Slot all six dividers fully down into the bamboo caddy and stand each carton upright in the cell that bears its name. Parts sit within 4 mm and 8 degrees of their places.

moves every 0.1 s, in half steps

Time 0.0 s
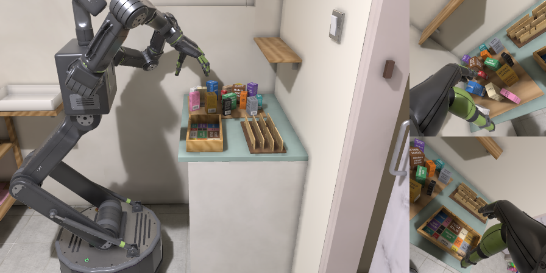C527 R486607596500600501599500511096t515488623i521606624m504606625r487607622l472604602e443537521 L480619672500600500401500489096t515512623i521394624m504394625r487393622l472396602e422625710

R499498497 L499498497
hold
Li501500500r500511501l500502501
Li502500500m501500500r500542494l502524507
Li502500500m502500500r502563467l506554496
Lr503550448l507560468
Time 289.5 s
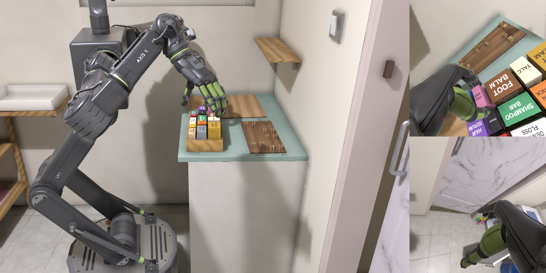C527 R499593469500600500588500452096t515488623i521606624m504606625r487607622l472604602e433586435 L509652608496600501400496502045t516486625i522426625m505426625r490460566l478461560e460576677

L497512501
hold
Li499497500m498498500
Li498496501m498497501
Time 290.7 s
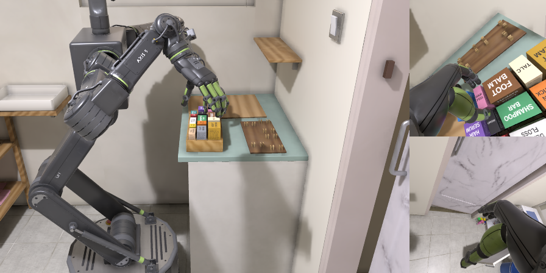C527 R499593469500600500588500452096t515488623i521606624m504606625r487607622l472604602e433585435 L509654608496600501400496502056t516490625i522419625m505418625r490460566l478461560e460577676

Lm501499500
hold
L497498501t499501500
L497484501t499500500
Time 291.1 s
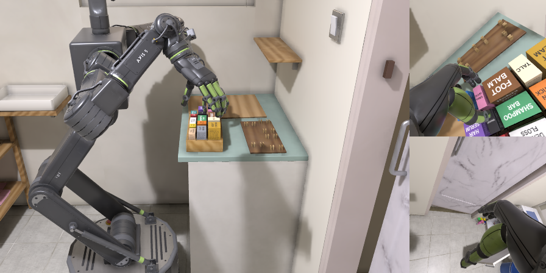C527 R499593469500600500588500452096t515488623i521606624m504606625r487607622l472604602e433585435 L509654608496600501400496502059t515492624i524418625m506418625r490460566l478461560e460577676

L497464501e496474501
L491444503t500497500e491460501
L480432504
L466422506
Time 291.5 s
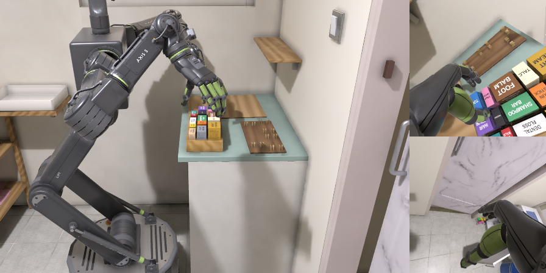C527 R499593469500600500588500452096t515488623i521606624m504606625r487607622l472604602e433585435 L506642608496600501400496502057t515490624i524418625m506418625r490460566l478461560e458570678

L456422506
L458434505
L469454504502500501500
L484476503
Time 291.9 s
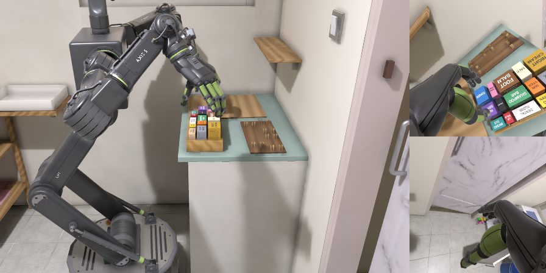C527 R499593469500600500588500452096t515488623i521606624m504606625r487607622l472604602e433585435 L499629609497600502400497501057t515490624i524418625m506418625r490460566l478461560e452564681

hold
hold
hold
hold
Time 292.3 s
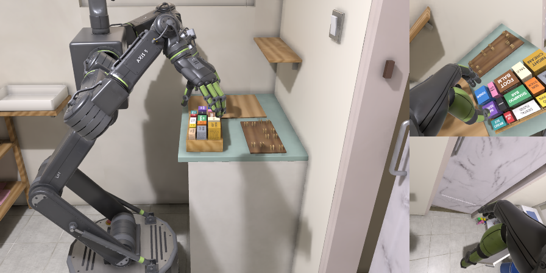C527 R499593469500600500588500452096t515488623i521606624m504606625r487607622l472604602e433585435 L499629609496600502400496501057t515490624i524418625m506418625r490460566l478461560e452563681

hold
hold
hold
hold
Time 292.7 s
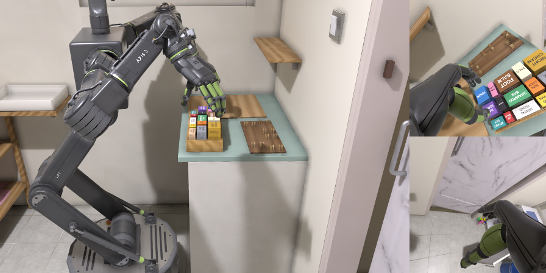C527 R499593469500600500588500452096t515488623i521606624m504606625r487607622l472604602e433585435 L499629609496600502400496501057t515490624i524418625m506418625r490460566l478461560e452563681

hold
hold
hold
hold
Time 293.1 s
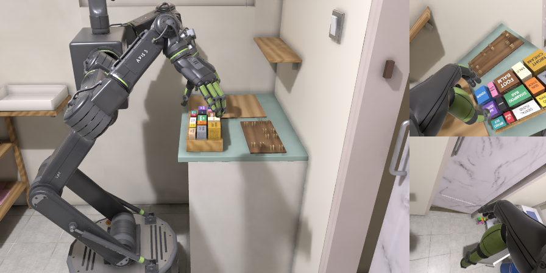C527 R499593469500600500588500452096t515488623i521606624m504606625r487607622l472604602e433585435 L499629609496600502400496501057t515490624i524418625m506418625r490460566l478461560e452563681

done
